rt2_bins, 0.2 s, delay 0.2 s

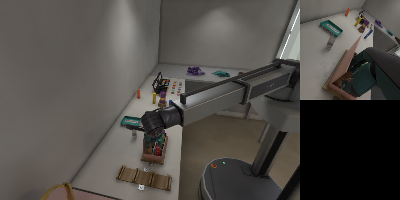R 695 328 871, 9 -1 -100, -4 -100 1, 28, tips 15 26 122, 24 69 123, 6 69 123, -9 32 78, -18 32 70. Base. Camera 602 887 1391, 15 -88 -46, -98 -18 2

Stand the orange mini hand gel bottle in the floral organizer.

0 126 110 151 127 127 130 153 128 124 128 128 133 128 128 133 128 128 128 128 128 128 128 128 128 128
